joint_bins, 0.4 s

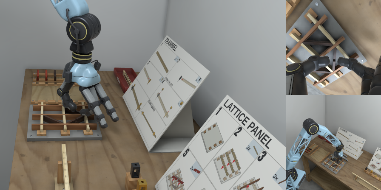R joints 29 33 -10 112 11 37 15, 543 -357 40, -1 2 -100, 48 -87 -2, 18, tips 0 -21 157, 30 125 157, 0 20 161, -30 124 157. Torso joints 490. Camera 115 -1386 569, 51 78 -38, 86 -50 11

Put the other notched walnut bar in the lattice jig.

109 114 137 144 116 123 136 28 128 128 128 128 128 128 128 128 128 128 128 128 128
